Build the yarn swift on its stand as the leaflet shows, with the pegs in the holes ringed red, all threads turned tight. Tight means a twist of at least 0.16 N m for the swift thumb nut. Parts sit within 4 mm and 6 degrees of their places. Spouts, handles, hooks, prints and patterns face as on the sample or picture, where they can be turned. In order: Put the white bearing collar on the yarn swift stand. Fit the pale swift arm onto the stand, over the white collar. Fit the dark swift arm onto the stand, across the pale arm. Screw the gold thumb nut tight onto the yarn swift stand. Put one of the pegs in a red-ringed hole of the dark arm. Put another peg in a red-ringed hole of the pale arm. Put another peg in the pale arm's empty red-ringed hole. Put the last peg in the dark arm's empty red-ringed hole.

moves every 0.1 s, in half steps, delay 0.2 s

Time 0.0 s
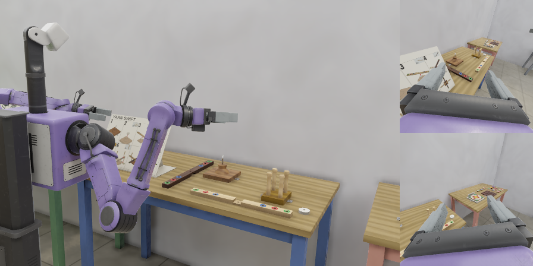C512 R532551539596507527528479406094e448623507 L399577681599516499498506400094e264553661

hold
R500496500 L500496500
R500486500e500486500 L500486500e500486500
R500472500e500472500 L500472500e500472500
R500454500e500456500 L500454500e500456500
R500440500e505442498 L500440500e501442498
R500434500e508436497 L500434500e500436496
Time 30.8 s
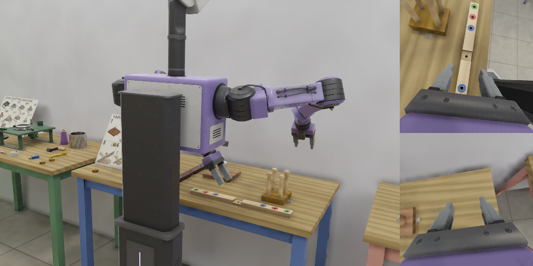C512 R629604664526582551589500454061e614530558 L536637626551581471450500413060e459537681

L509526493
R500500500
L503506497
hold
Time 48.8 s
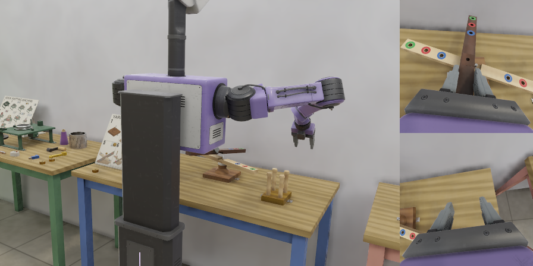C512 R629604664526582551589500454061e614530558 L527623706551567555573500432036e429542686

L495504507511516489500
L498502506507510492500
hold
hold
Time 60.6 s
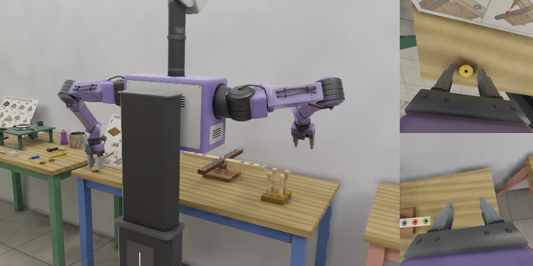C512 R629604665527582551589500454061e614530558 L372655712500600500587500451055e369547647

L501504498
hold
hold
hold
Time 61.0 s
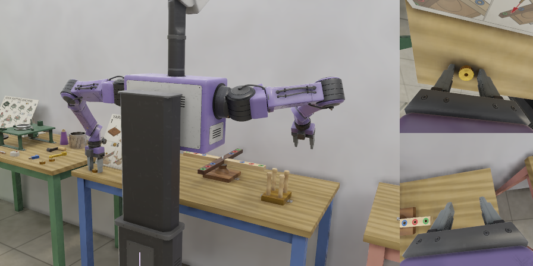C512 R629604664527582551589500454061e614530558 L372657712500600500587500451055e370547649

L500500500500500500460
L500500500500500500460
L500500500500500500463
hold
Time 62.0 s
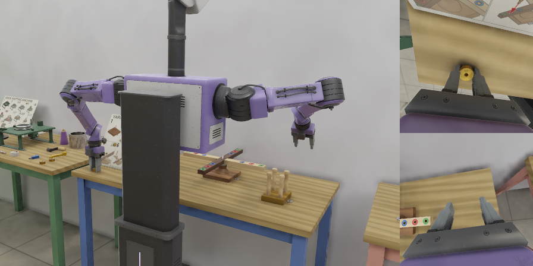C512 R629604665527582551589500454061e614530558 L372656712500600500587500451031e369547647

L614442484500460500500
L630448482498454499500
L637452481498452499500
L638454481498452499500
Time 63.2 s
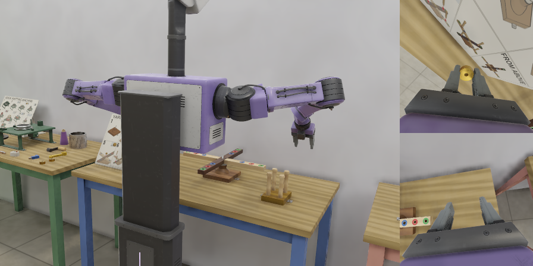C512 R629604664527582551589500454061e614530558 L429632704500600500598500518031e372544652

L645472492499452497500
L646476495499452497500
L645478497498452499500
L646482499500452500500
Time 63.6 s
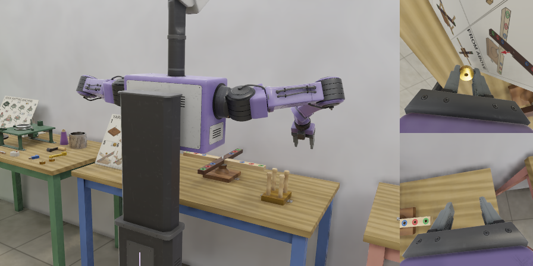C512 R629604664527582551589500454061e614530558 L452627703499600500590500543031e383541666

L647484502500452500500
L647486504501452498500
L648488506501454498500
L646492506501454498500
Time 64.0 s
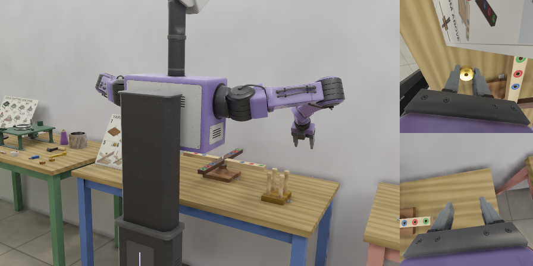C512 R629604664527582551589500454061e614530558 L476624702499600499575501566031e401540678

Re500500500 L647494508501454498500e630520525
L646496510501454498500e634522514
L646494510503454499500e636522504
L646494510503454499500
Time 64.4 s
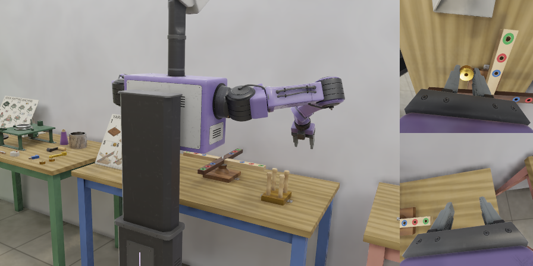C512 R629604664527582551589500454061e614530558 L500622703499600499555501583031e423541685

L644496511503454499500
L635494512501456498500
L622498511501460498500
L591512508501470498500
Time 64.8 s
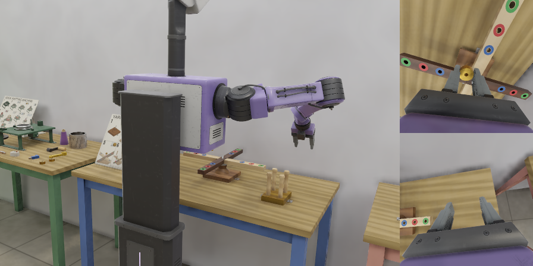C512 R629604664527582551589500454061e614530558 L524622705499600500532501595031e446545684

L560524506503480499500
L530532505
L510530506
L500524504
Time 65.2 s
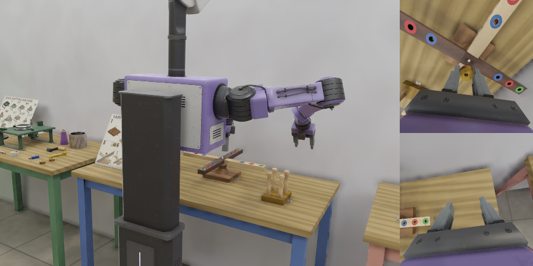C512 R629604664527582551589500454061e614530558 L541623705500600499514501599031e464549678

L499516504
hold
hold
hold
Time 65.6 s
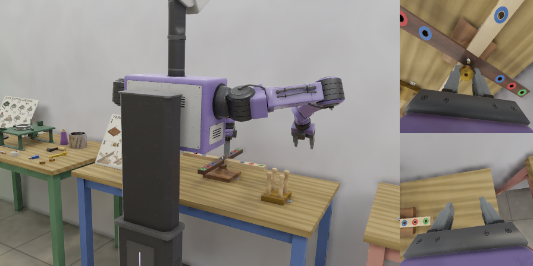C512 R629604665527582551589500454061e614530558 L543628706500600500512500599031e467551677

hold
L494498500
L489498500
L482498502
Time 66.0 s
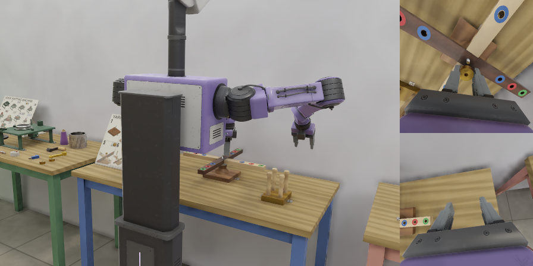C512 R629604664526582551589500454061e614530558 L543628706500600500512500599031e467552676

L477500504
L477500504
L480500503
L486500503
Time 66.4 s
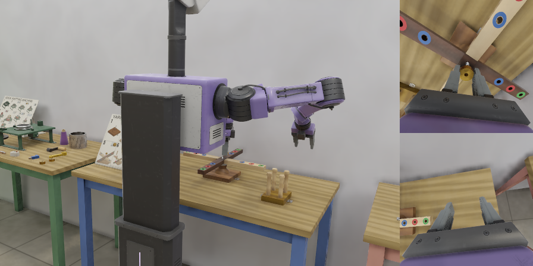C512 R629604664526582551589500454061e614530558 L540628706500600500512500599031e464551678

L491500501
L496502500
L496504500
L498510499
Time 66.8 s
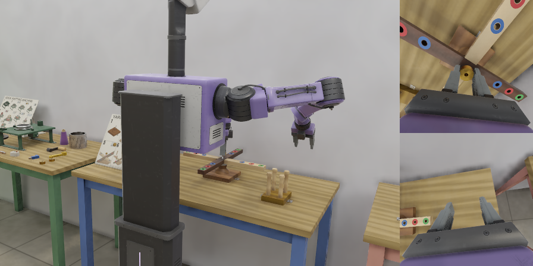C512 R629604664527582551589500454061e614530558 L538628707500600500512500599031e462551679

L498514499
L500514500
L500514500
L500512500
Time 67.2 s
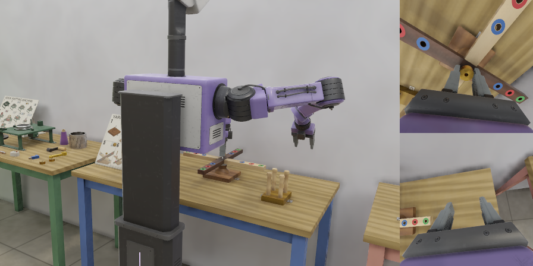C512 R629604664527582551589500454061e614530558 L537630707500600500512500599031e461552679

L500510500
L500506500
hold
hold
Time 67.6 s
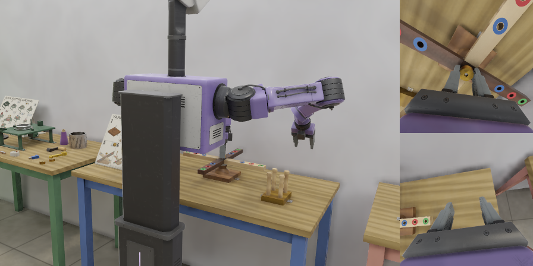C512 R629604664526582551589500454061e614530558 L538632707500600500512500599031e462553679

L500502500500544500500
L500502500500590500500
L500502500500626500500
L500502500500638500500
L498502499500642500500
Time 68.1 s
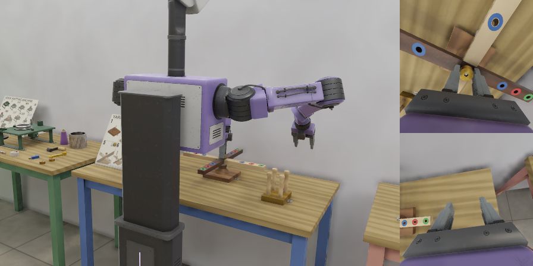C512 R629604664527582551589500454061e614530558 L538632707500600500530500595031e462553679

L498502499500642500500
L499502497500642500500
L499502497500642500500
L499502497500644500500
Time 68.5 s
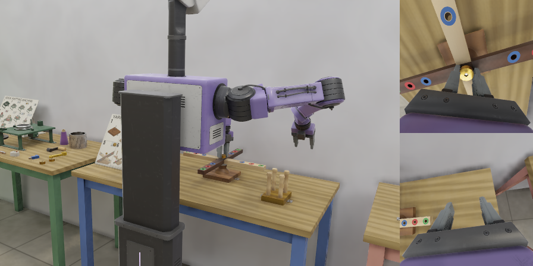C512 R629604664526582551589500454061e614530558 L538632707500600500589500546031e463551679

L499502497500644500500
L499502497500644500500
L497502497500642500500
L497502497500642500500
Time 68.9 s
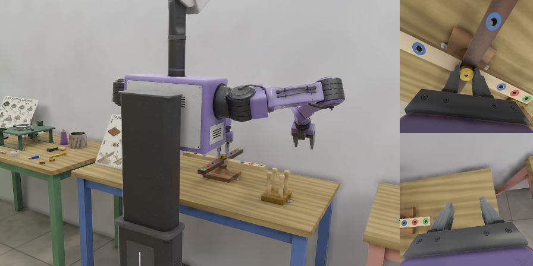C512 R629604665526582551589500454061e614530558 L538632707500600500595500467031e464550678

L496500499500642500500
L496500499500644500500
L496500499500644500500
L496500499500644500500
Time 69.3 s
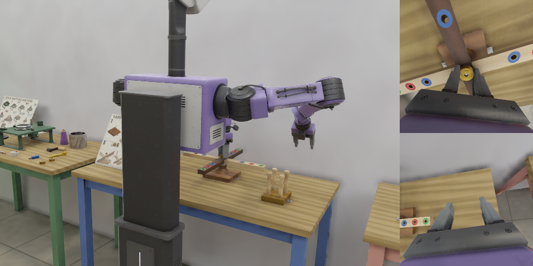C512 R629604664526582551589500454061e614530558 L538632707500600500542500409030e464549678

L496500499500642500500
L496500499500642500500
L496500500500642500500
L496500500500644500500
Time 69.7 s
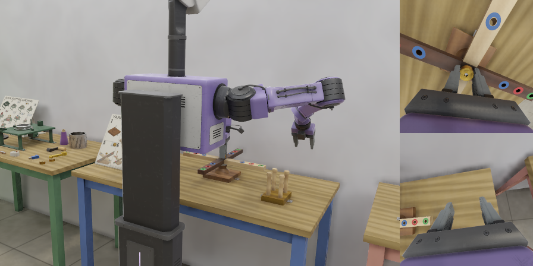C512 R629604664526582551589500454061e614530558 L538632707500600500463500407030e464548678

L496500500500644500500
L496500500502644501500
L497500501502642501500
L497500501500642500500
